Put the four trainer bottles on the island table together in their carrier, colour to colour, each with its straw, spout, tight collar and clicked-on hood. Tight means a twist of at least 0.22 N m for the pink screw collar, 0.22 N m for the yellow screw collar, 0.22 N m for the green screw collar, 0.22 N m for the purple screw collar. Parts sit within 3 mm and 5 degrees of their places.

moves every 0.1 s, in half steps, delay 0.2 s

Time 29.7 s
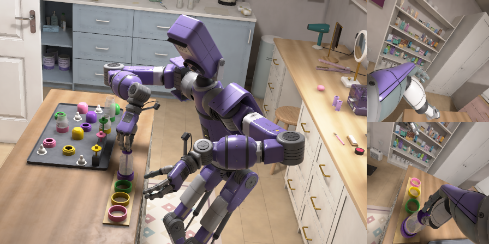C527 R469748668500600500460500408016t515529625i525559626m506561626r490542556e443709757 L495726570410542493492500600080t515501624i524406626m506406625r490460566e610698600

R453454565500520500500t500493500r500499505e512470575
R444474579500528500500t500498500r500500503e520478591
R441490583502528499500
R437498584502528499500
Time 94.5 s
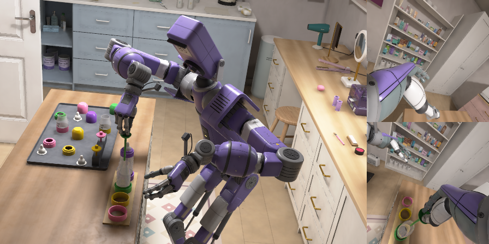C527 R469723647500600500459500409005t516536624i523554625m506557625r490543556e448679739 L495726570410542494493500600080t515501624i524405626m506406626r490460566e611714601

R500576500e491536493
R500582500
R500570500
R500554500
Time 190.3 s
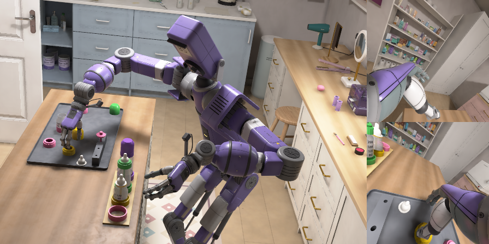C527 R406772705500600500459500409070t515504625i524589626m507589625r490540566e453705788 L495726570409542495494500600080t515501624i524406625m506406625r490459566e611714601

R488506514
hold
R500502500
hold
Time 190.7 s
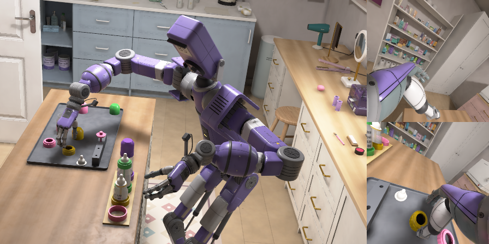C527 R402774709500600500460500408070t515504625i524589626m507589625r490540566e453707789 L495726570409542495494500600080t515501624i524406625m506406625r490459566e611714601

hold
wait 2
R500526500t500504500i500496500m500495500
R501552502
R501556502i500496500m500495500e496514491
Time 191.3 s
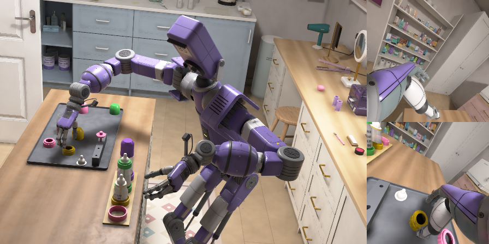C527 R402774709500600500460500408070t515504625i524589626m507589625r490540566e453708789 L495726570409542495494500600080t515501624i524406625m506406625r490459566e611713601

R500544500501500502500t500503500i500495500m500495500e496508491
R500526500t500503500i500495500m500495500
Rt499503500i500495500m500495500
Rt499504500i500495500m500495500
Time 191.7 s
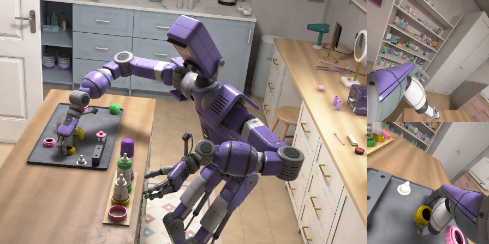C527 R403785709500600500460500408060t516508625i524583626m506582625r490540566e452710787 L495726570409542495494500600080t515501624i524406625m506406625r490459566e611713601

Rt500504500i500495500m500495500
Rt500504500i500495500m500495500
Rt500499500i500495500m500499500
Rt500501500i500499500m500499500
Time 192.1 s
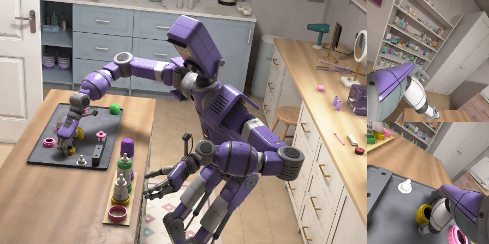C527 R403785709500600500460500408050t515511625i524577626m506576626r490540566e452710787 L495726570409542495494500600080t515501624i524406625m506406625r490459566e611713601

Rt500507499i499498499m500497499r500500499
Rt501513498i499496499m500494498r500500497
Rt501515498i499494499m500493498
Rt501513499r500500497
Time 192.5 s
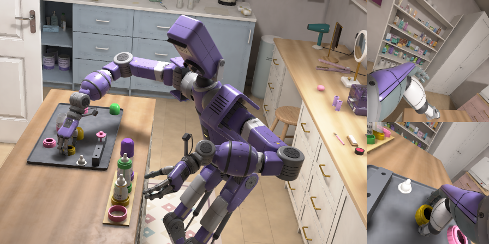C527 R403785709500600500460500408049t515512624i524576625m506576625r490540565e452710787 L495726570409542495494500600080t515501624i524406625m506406625r490459566e611713601

Rt501514499i500492499m500492498r500500497
R500498500
R500484500r500500497
R500464500
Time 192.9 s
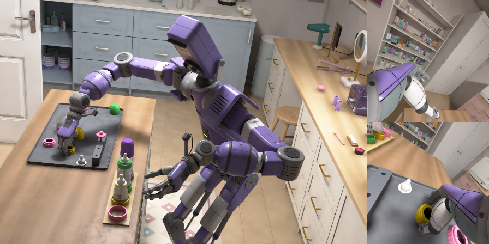C527 R403785709500600500460500408048t515512624i524575625m506575625r490540561e452710787 L495726570409542495494500600080t515501624i524406625m506406625r490459566e611713601

R500446500i499494499r500501497
R502438499
R500438500
R500450500r500501499
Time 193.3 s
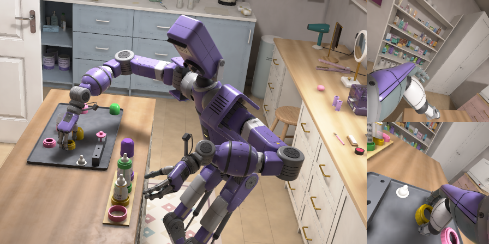C527 R403775709499600500460500408048t515512624i524575625m507575625r490541558e453707789 L495726570409542495494500600080t515501624i524406625m506406625r490459566e611713601

R500472500
R500490500
Rr499501499
hold
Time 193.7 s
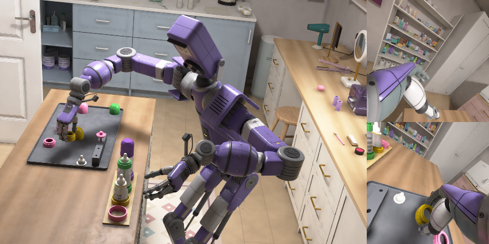C527 R403768709500600500460500408048t515512624i524575625m507575625r490542557e454705790 L495726570409542495494500600080t515501624i524406625m506406625r490459566e611713601

hold
B500501500
B501504500
B501507500
B501510500
B502513500
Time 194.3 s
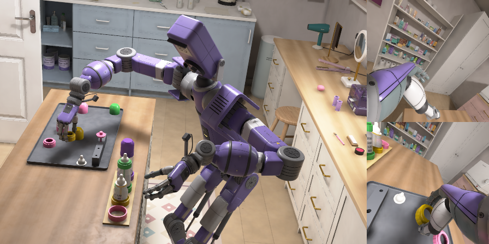C527 R403768708500600500460500408048t515512624i524575625m507575625r489543556e454705789 L495726569409542495494500600080t515501624i524406625m506406625r490459566e612713599

B503516500
B503518500
B503520500
B503523500
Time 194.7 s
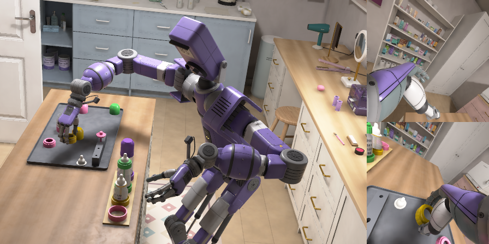C527 R405768703500600500460500408048t515512624i524575625m507575625r489543556e457705782 L497726563409542495494500600080t515501624i524406625m506406625r490459566e614713593

B504525500
B504527500
B505529500
B505531500
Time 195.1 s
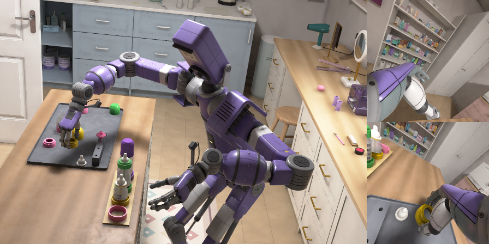C527 R409768693500600500460500408048t515512624i524575625m507575625r489543556e461705772 L501726554409542495494500600080t515501624i524406625m506406625r490459566e618713583

B505533500
B505534500
B505536500
B506537500
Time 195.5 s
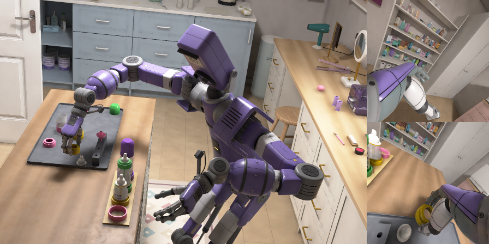C527 R414768680500600500460500408048t515512624i524575625m507575625r489543556e466705759 L506726540409542495494500600080t515501624i524406625m506406625r490459566e623713570

B506538500
B506538500
B506539500
B506540500
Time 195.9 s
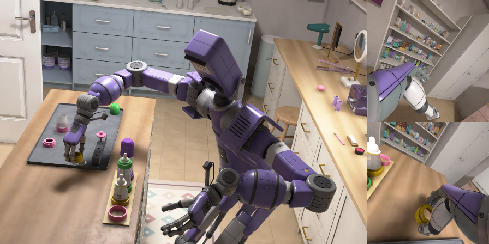C527 R420768664500600500460500408048t515512624i524575625m507575625r489543556e472705743 L512726525409542495494500600080t515501624i524406625m506406625r490459566e629713554

B506540500
B506539500
B506540500
B506539500
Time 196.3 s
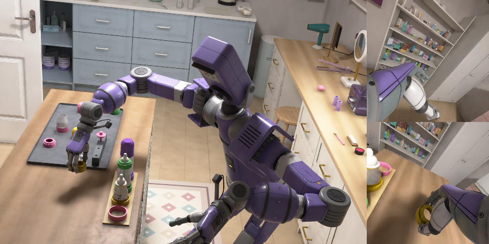C527 R426768648500600500460500408048t515512624i524575625m507575625r489543556e478705727 L518726509409542495494500600080t515501624i524406625m506406625r490459566e635713538

B506539500
B506538500
B506536500
B506535500
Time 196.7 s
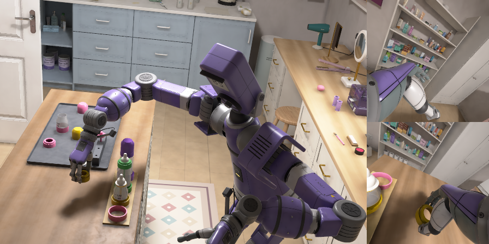C527 R432768632500600500460500408048t515512624i524575625m507575625r489543556e484705711 L524726493409542495494500600080t515501624i524406625m506406625r490459566e641713522

B505533500
B504531500
B504530500
B505528500
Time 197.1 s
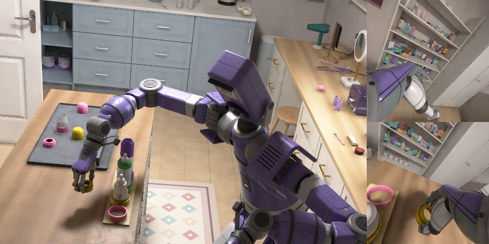C527 R438768618500600500460500408048t515512624i524575625m507575625r489543556e489705697 L530726478409542495494500600080t515501624i524406625m506406625r490459566e647713508

B504526500
B504524500
B503521500
B503519500
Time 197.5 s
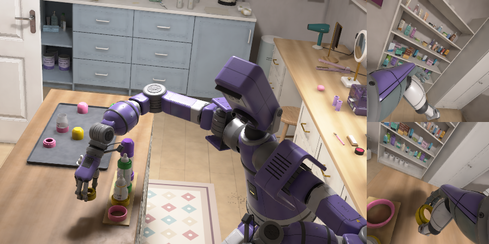C527 R442768606500600500460500408048t515512624i524575625m507575625r489543556e494705686 L534726467409542495494500600080t515501624i524406625m506406625r490459566e651713497

B503516500
B502513500
B501510500
B501508500
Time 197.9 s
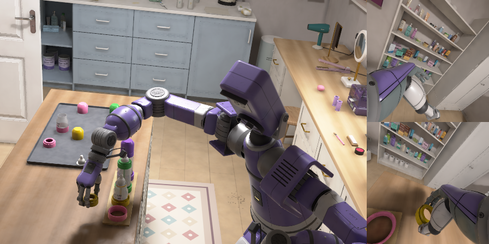C527 R445768599500600500460500408048t515512624i524575625m507575625r489543556e496705679 L537726460409542495494500600080t515501624i524406625m506406625r490459566e653713490

B501505500
hold
hold
hold
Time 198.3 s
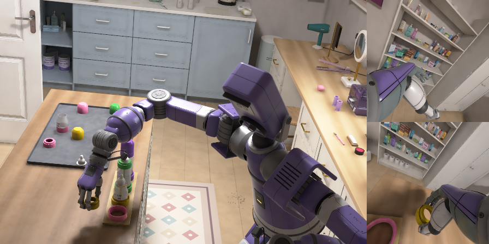C527 R446768596500600500460500408048t515512624i524575625m507575625r489543556e497705677 L538726457409542495494500600080t515501624i524406625m506406625r490459566e654713488

hold
hold
hold
hold
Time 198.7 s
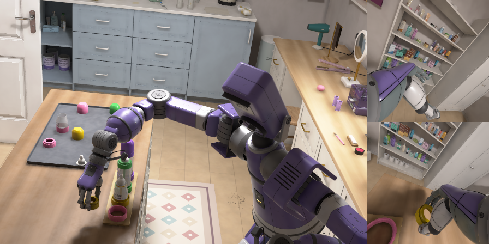C527 R446768596500600500460500408048t515512624i524575625m507575625r489543556e497705677 L538726457409542495494500600080t515501624i524406625m506406625r490459566e654713488

hold
Le498508501
Le496518502
Le499524503
Le497528503
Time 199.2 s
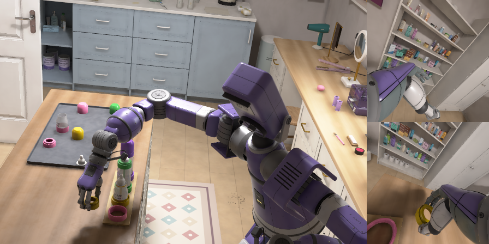C527 R446768596500600500460500408048t515512624i524575625m507575625r489543556e497705677 L538726457409542495494500600080t515501624i524406625m506406625r490459566e654715488

Le495532504
Rt500514498 Le493536505
Le496538506
Le492544508
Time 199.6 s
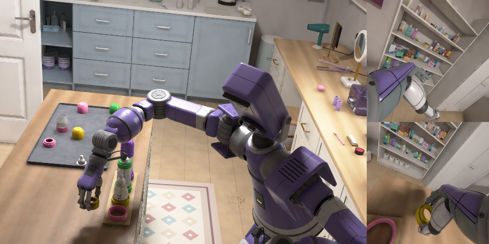C527 R446768596500600500460500408048t515512624i524575625m507575625r489543556e497705677 L538726457409542495494500600080t515501624i524406625m506406625r490459566e653722489

Le489548509
R500496500 L499502503t500499500i500501500m500501500e487548510
R502480504 L491506519500506500500e488534507
R506458508 L481510538501514502500e494514502
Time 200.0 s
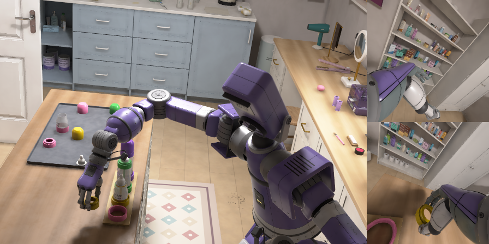C527 R446768596500600500460500408048t515512624i524575625m507575625r489543556e497705677 L538726457409542495494500600080t515501624i524406625m506406625r490459566e651732491

R517440521 L471516560501522502500t500499500
R531432537 L461522579501528502500
R539436553 L455522586501530502500
R545446562 L453524591503530501500e483492485
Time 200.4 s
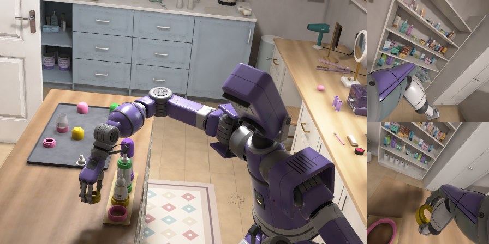C527 R449758600499600500460500408048t515512624i524575625m507575625r489543556e501702683 L533729468409541506506499600078t515500624i524406625m506407625r490459566e649734491

R552460569 L452524593503532501500e474494485
R556474572499498498500 L451524592503534503500e467510488
R554494568 L452526589503532503500e458528493
R549512562 L451526592503532501500
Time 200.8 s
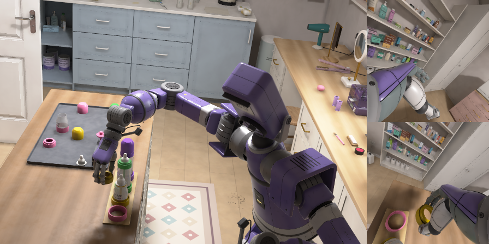C527 R459747613499600500460499408048t515512624i524575625m507575625r489543556e513703697 L523734488412540527529498596078t515500624i524406625m506407625r490459566e643734488

R534524545 L449526592501534502500
R516530524 L451526590501532502500
R506522508 L451526590503532501500
L449526592503532501500
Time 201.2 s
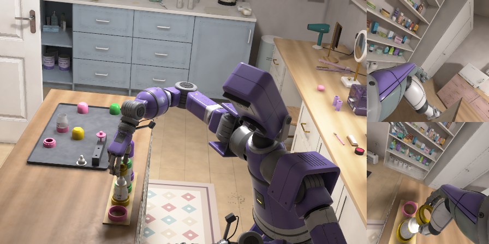C527 R468751625500600500461499408048t515512624i524575625m507575625r489543556e524705704 L511740512422538550554498584078t515500624i524406625m506407625r490459566e631744489

L450526594503534503500e433534510
L450526594503534503500e430526509
L449526592501532502500e427524513
L448526593501532502500e423520517
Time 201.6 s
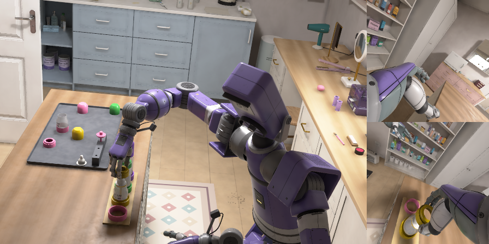C527 R468752625500600500461500408048t515512624i524575625m507575625r489543556e524706704 L502745530434536566570497571078t515500624i524407625m506407625r490459566e617752491

L448526593503532501500
L449524590503532501500
L448526593503532501500
L448526593501532502500
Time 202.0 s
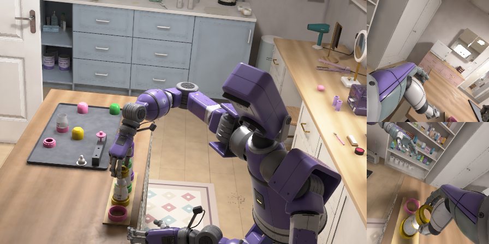C527 R468752625500600500461500408048t515512624i524575625m507575625r489543556e524705704 L492750551452534581585498552078t515500624i524407625m506407625r490459566e600755495

L448526593501530502500e411484521
L448526595503530501500e408474523
L448526595503532501500e403464527
L448526595503532501500e401458537
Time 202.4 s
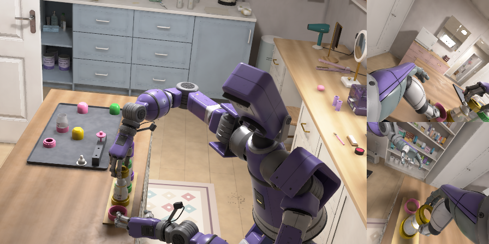C527 R468752625500600500461500408048t515512624i524575625m507575625r489543556e524705704 L482756572472533590595498530078t515500624i524407625m506407625r490459566e581752500

L449530590501530502500e410478559
L451534592501528502500e427512586
L465542593503520501500e447524591
L479544585503510501500e465520577
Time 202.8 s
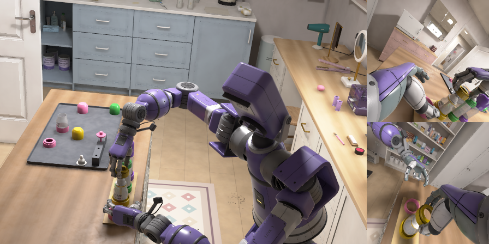C527 R468752625500600500461500408048t515512624i524575625m507575625r489543556e524705704 L472762593494532595600499506078t515500624i524407625m506407625r490459566e562749513

L489538563e482516555
L498532542e493514535
L498518522e497506519
Le500502504
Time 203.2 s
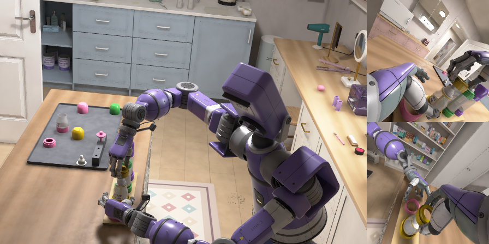C527 R468752625500600500461500408048t515512624i524575625m507575625r489543556e524705704 L469770609501530595600500499078t515500624i524407625m506407625r490459566e557753526

hold
Rt502514499i498493499m500493499
hold
hold
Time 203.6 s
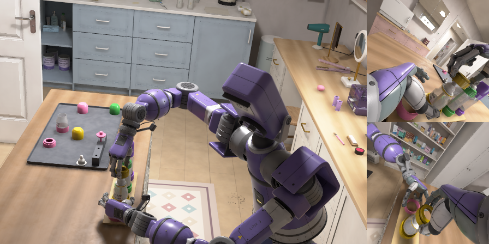C527 R468752625500600500461500408048t515512624i524575625m507575625r489543556e524705704 L468772611501531595600500499078t515500624i524407625m506407625r490459566e556753527

hold
R500514500t501524496i499489498m500489497r501500501 L501504517t500494500i500506500m500505500
R501528502t502536491i499483496m499484494 L501510534
R502536504t502537490i499482496m499483494 L500516548t500494500i500506500m500505500
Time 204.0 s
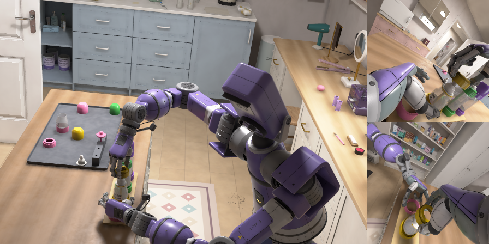C527 R468752625500600500461500408048t516512624i523575625m507575626r489543556e524706704 L468772611500531595600500500078t515500624i524407625m506407625r490459566e556753528

R501538502t502538490i498480496m499481494 L500518552t500495500i500506500m500505500e482492529
R500534500r500500499 L501514545t500495500i500506500m500505500e480482519
R499528498 L500510530t500495500i500505500m500505500
R500524500 L501506517t500495500i500505500m500505500
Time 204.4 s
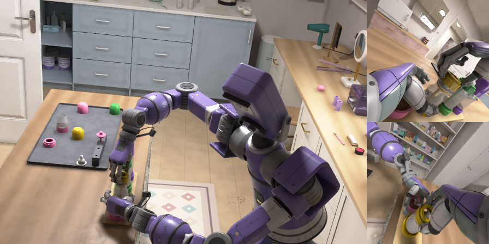C527 R469760626500600500461500408046t516514624i524575625m506575625r490543557e524706704 L469775621501530595600500499063t515492624i524415625m506414625r490459566e553752534

R500520500 Lt500496500i500505500m501505500
Lt500496500i500501500m501505500
R500504500 Lt500501500i500499500m500499500
Lt501488499i499506500m500505499r500500499
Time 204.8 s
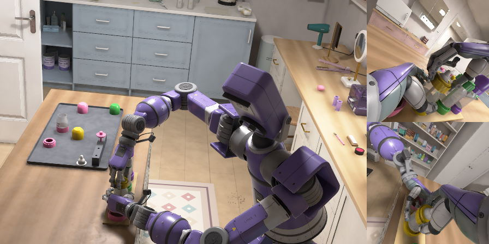C527 R469764626500600500461500408046t516513624i524574626m505574625r490543556e523706704 L469776624500530595600500499053t515487624i524420625m506419625r490459566e552752535

Lt502475495i499514498m499512497r500500497
R500502500500502500500t501536491i498483496m500483495 Lt503464491i498519497m499518496
R500502500500512500500t500532492i498484496m501485495 Lr500500497
R498502501500526500500t500529494i498486497m501486496 Lt503465490i498520496m500519495r500500497
R498502501502550499500t501528494m500487496
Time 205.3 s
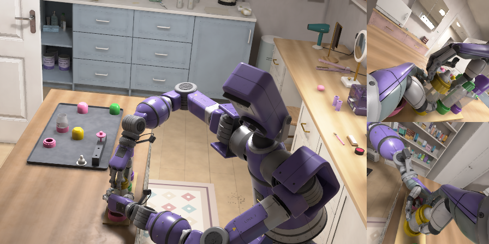C527 R469764626500600500459500409046t515513624i524574626m506574626r490543556e524706704 L469776624501531595600500499049t515484624i524420625m506420625r490459563e552752535

R499504503502570499500t501526495i499488497m500488496 Lr500500497
R501504502500582500500t501525496m500488497 Lr500500497
R499502503500590500500
R498502501500594500500t502524496i498489498 Lr500499497
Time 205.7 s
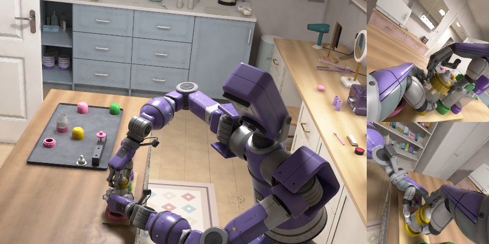C527 R469765626500600501427501432047t514513624i524574625m507575625r490543556e525706705 L469776624501531595600500499049t515484624i523421625m506420625r490459560e552752535

R498502501500600500500t503524496m499488497
R499502503500604500500t504524496e424494443
R501502502501606502500 Lt503464490r500499499
R501502502503606501500t504523496
